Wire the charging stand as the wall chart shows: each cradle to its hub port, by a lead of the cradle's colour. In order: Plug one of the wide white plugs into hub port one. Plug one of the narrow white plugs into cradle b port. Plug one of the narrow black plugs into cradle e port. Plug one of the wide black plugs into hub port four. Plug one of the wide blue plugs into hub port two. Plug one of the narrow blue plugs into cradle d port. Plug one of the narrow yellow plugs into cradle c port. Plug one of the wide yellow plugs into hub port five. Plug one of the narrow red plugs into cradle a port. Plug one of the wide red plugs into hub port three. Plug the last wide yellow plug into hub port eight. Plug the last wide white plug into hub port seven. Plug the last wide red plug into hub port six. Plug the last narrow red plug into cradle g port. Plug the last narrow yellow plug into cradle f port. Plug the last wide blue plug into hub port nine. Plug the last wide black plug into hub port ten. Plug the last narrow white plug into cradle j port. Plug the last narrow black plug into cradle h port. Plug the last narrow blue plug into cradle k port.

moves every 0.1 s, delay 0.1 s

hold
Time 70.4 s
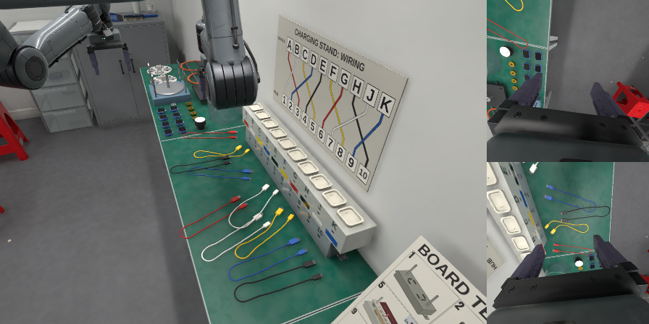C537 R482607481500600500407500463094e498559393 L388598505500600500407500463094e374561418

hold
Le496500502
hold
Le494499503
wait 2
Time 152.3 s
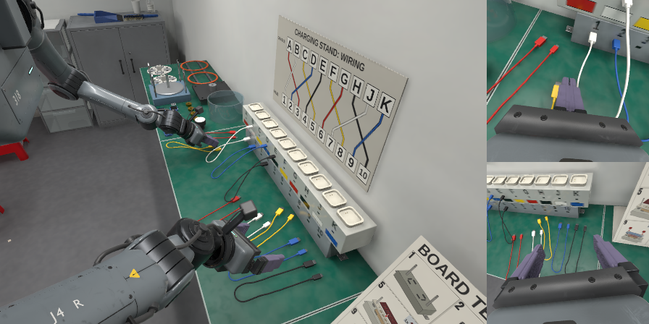C537 R515629349557564551566500425094e450546251 L475671501568565534545500411001e354602490

L503501493
L501500497
hold
hold
hold
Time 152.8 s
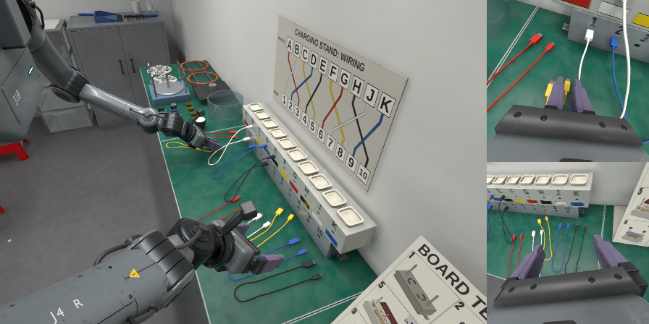C537 R515629349557564551566500425094e450546251 L477671499568565535546500411019e356604489

L500501500
L500504500
L500507500
L500506500
L500502500
hold
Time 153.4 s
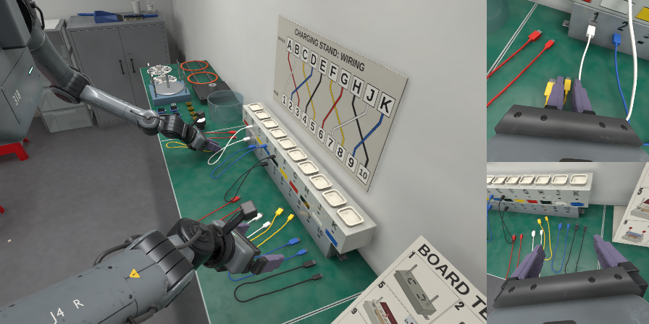C537 R515629349557564551566500425094e450546251 L477674499568565535546500411019e356604488

hold
L500500500500500500481
hold
hold
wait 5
L492489496
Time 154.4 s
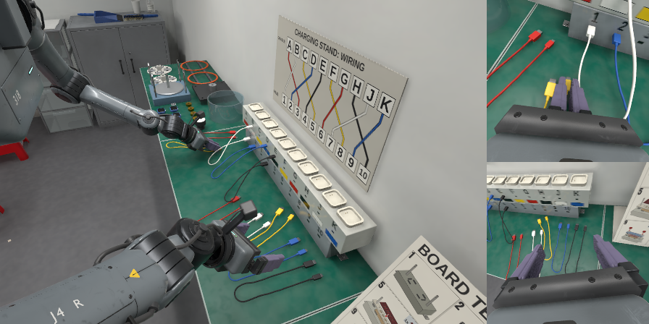C537 R515629349557564551566500425094e450546251 L477674499568565535546500411011e356604488

L485477493
L487466495500501500500
L494457497
L500450499e490487514
L503450499500501500500e495490511
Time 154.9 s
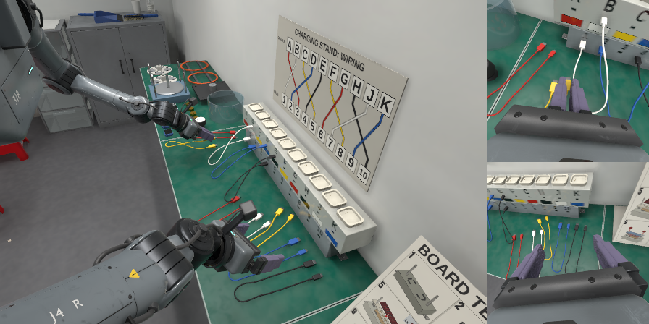C537 R515629349557564551566500425094e450546251 L472656496568565534545499411011e349599494

L516460493500502500500
L532473487500502500500
L544486482500502500500
L549495479500503500500
L549499479500503500500
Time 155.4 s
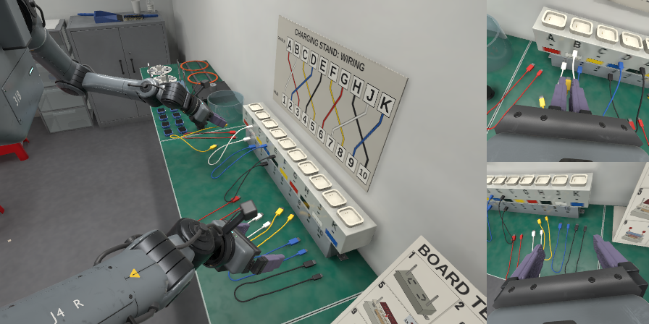C537 R515629349557564551566500425094e450546251 L487640490569565532542500409011e358600494

L547501480500503500500e544510481
L539509483500503500500
L529516488500503500500
L520516496
L513512502
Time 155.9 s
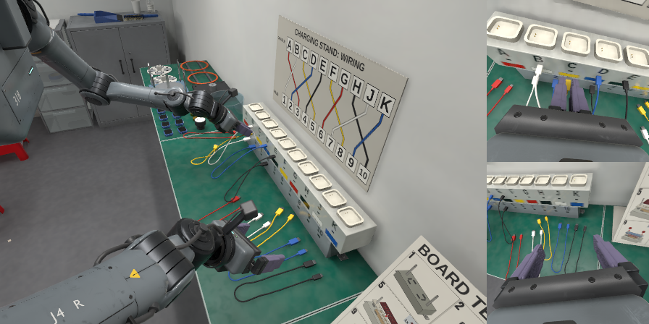C537 R515629349557564551566500425094e450546251 L509645482571565528537500407011e380605486

L506507503
hold
hold
hold
L502499501
L504499501500500499500
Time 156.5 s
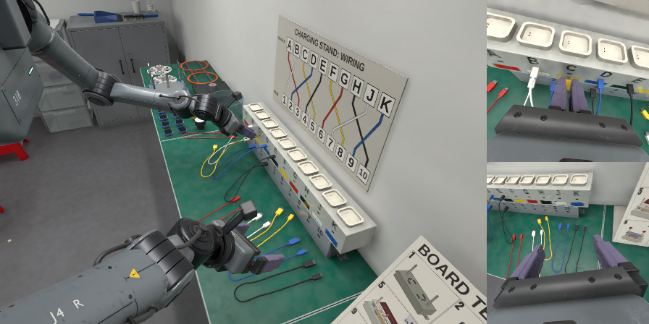C537 R515629349557564551566500425094e450546251 L511647483571565528537500407011e384605484

L505499501
L504500502
L506500502
L509500503
L511499504
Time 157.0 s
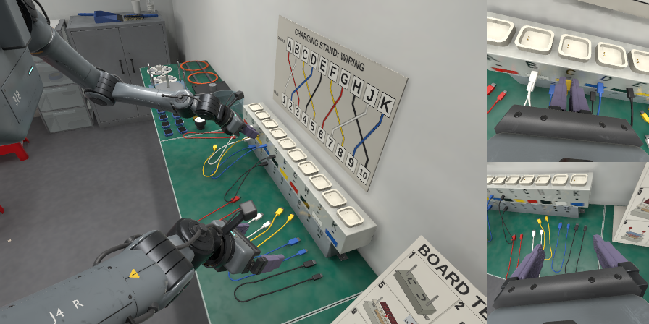C537 R515629349557564551566500425094e450546251 L513647484571564528537500407011e386604484

L512498505
L511497505
hold
L505497503501500498500
L501497501
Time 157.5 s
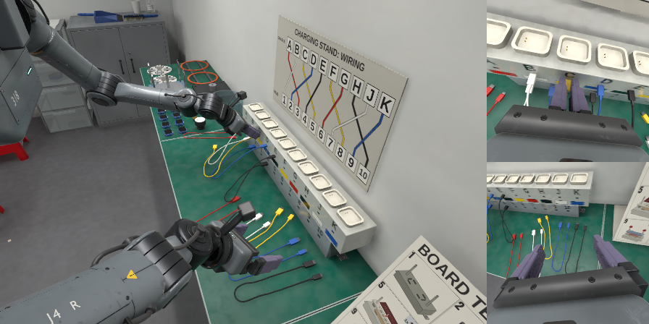C537 R514630349557564551566500425094e450546251 L515647484570566528537500407011e388604483

L499497500
L497498500
hold
hold
hold
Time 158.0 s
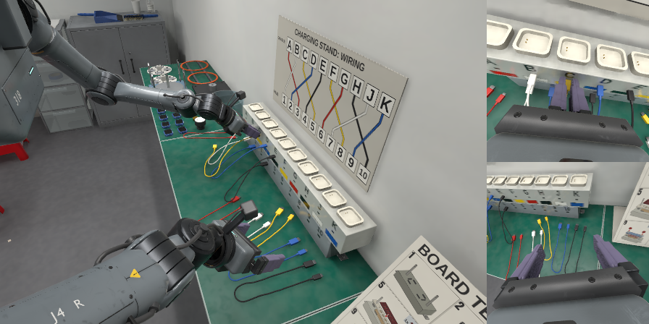C537 R515629349557564551566500425094e450546251 L515647484571564528537500407011e386604484

hold
hold
hold
hold
hold
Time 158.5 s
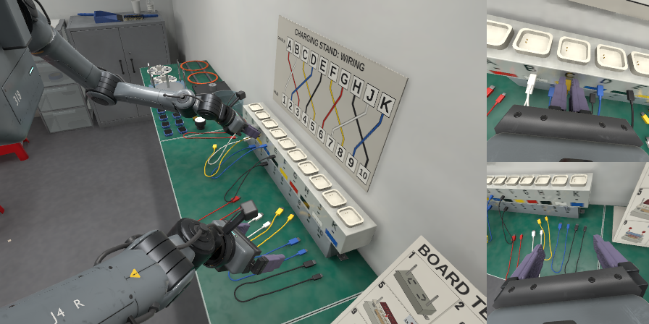C537 R515629349557564551566500425094e450546251 L515647484571564528537500407011e386604484

hold
hold
hold
hold
hold
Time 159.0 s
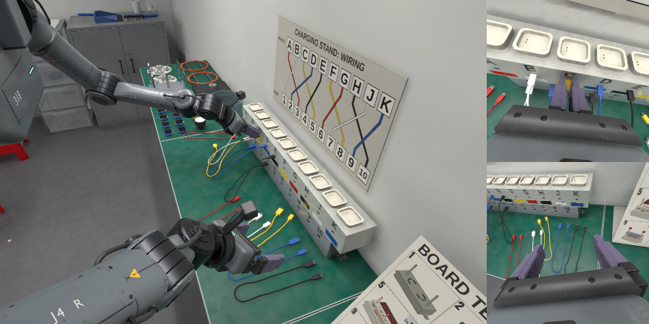C537 R515629349557564551566500425094e450546251 L515647484571564528537500407011e386604484

hold
hold
hold
hold
hold
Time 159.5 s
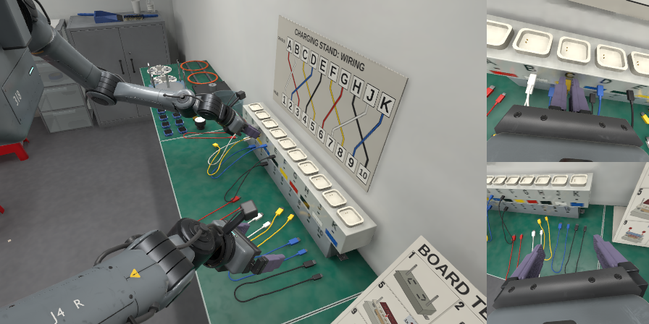C537 R515629349557564551566500425094e450546251 L515647484571564528537500407011e386604484

hold
L497499500500500500518
hold
hold
hold
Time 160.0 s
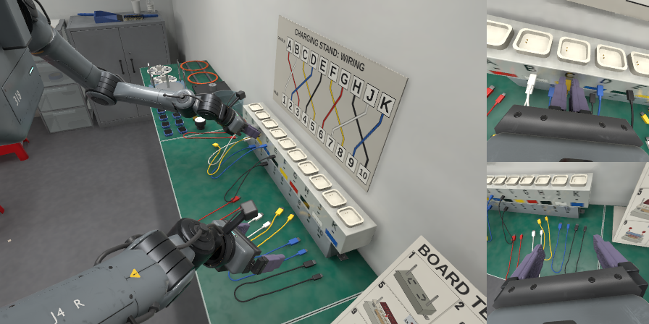C537 R515629349557564551566500425094e450546251 L515647484572564528537500407012e386604484

hold
hold
hold
hold
hold
L500500499e504491512
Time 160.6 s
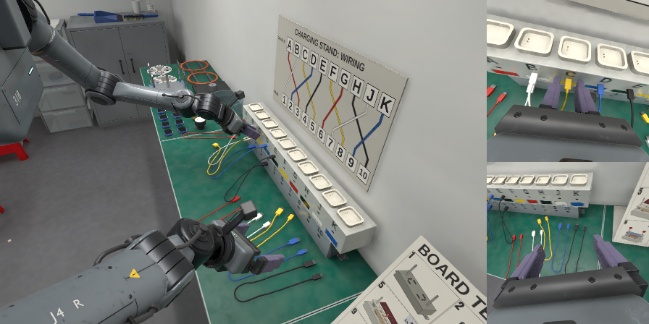C537 R515629349557564551566500425094e450546251 L514647484571564528537500407029e386604485

Le508481523
Le510478524
Le511477522
Le512477520
Le512477518
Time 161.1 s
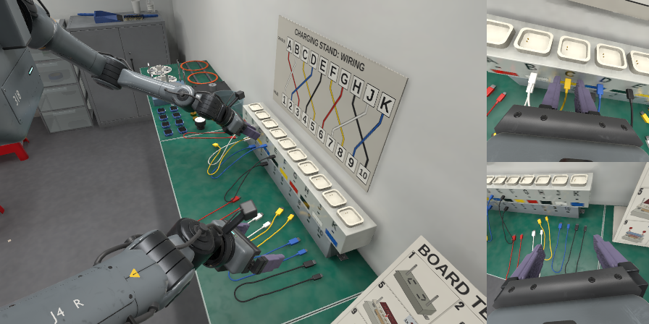C537 R515629349557564551566500425094e450546251 L514647484572564528537500407029e390595495

Le513476516
Le514476514
Le514476512
Le515476510
Le516475508
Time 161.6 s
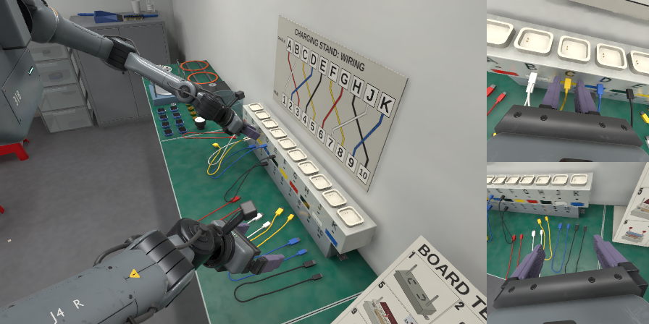C537 R515629349557564551566500425094e450546251 L514647484572564528537500407029e397582503

Le516476506
Le514479504
hold
L500500500
hold
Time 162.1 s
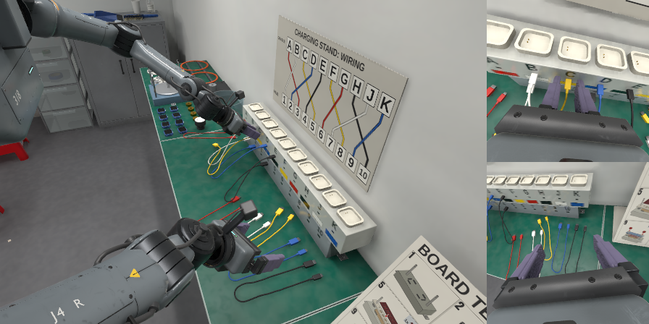C537 R515629349557564551566500425094e450546251 L514647484572564528537500407029e404571507

hold
hold
L489492496
L477484492
L468484494
L463487498500499500500
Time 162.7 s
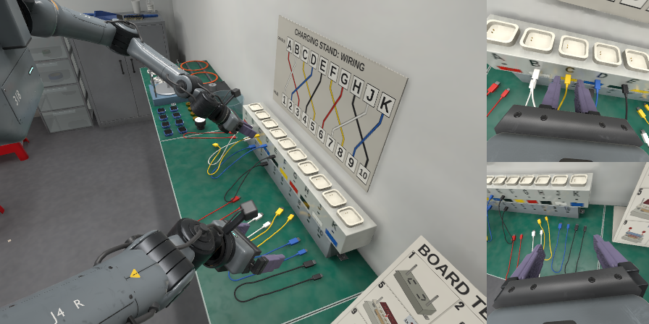C537 R515629349557564551566500425094e450546251 L509643482572564528537500407029e400569509

L458493505500498500500
L455499511500498501500
L454503513500497501500
L454503513500497500500
L454503513500498500500
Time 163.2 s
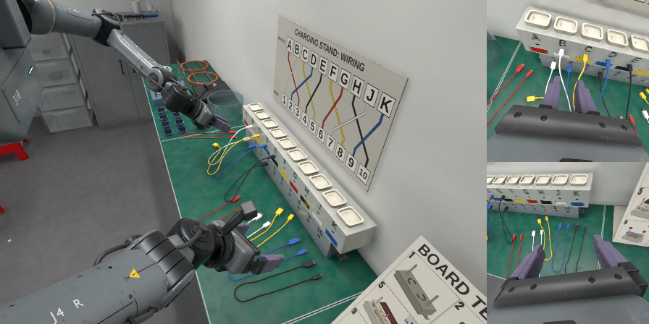C537 R515629349557564551566500425094e450546251 L485640485570565531540500408029e383564518

L454503513500498500500e469487509
L454504513500497500500e470488507
L456504513500497500500
L463505511500498500500
L473506508
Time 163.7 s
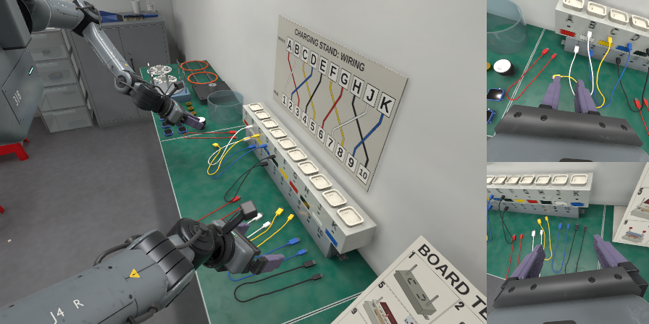C537 R515629349557564551566500425094e450546251 L460642491568565534544500410029e364558522

L486504504501499499500
L496501502
L501500500
hold
L501501500499499501500
